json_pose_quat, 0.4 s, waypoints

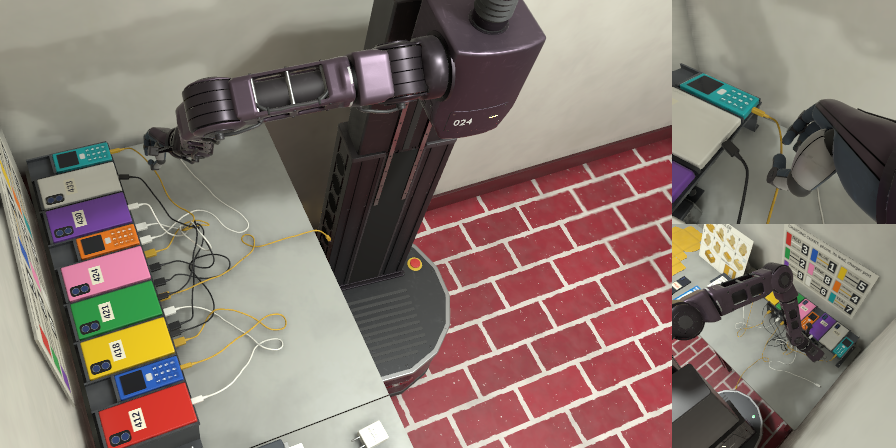R -158 -572 126, 4 -42 -91, -100 -9 0, 7, tips 15 26 91, 15 53 91, 5 37 62, -8 34 55, -18 32 50. Base. Camera 826 -642 1450, -47 27 -84, 31 94 12
{"arm": {"position": [-0.158, -0.572, 0.126], "rotation": [0.143, 0.721, -0.659, 0.160], "gripper": 0.007, "thumb": [0.015, 0.026, 0.091], "index": [0.015, 0.053, 0.091], "middle": [0.005, 0.037, 0.062], "ring": [-0.008, 0.034, 0.055], "little": [-0.018, 0.032, 0.050]}, "base": [0.000, 0.000, 0.000]}

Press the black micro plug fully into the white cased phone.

{"arm": {"position": [-0.150, -0.589, 0.119], "rotation": [0.149, 0.699, -0.682, 0.154], "index": [0.014, 0.053, 0.091], "middle": [0.005, 0.037, 0.063], "ring": [-0.008, 0.034, 0.056], "little": [-0.017, 0.032, 0.050]}}
